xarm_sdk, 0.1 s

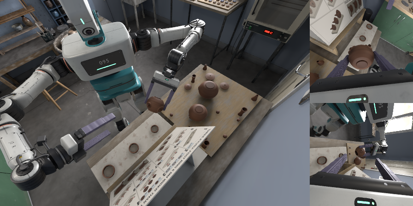R 474 -60 338, -46 79 -42, 2 48 88, 114. L 379 167 210, 30 -58 -75, -55 -75 36, 95. Base. Camera 766 70 836, -53 13 -84, 37 93 -9
right.set_servo_cartesian([473.8, -59.7, 337.8, 115.4, -13.5, -156.2])
right.set_gripper_position(757)
left.set_servo_cartesian([379.1, 167.4, 209.7, 154.4, -33.6, -21.7])
left.set_gripper_position(630)
base.move(0.0, 0.0, 0.0)

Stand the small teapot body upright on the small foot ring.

right.set_servo_cartesian([473.8, -59.6, 338.0, 115.7, -13.4, -156.3])
left.set_servo_cartesian([390.1, 139.3, 226.1, 149.1, -42.3, -20.1])
left.set_gripper_position(563)
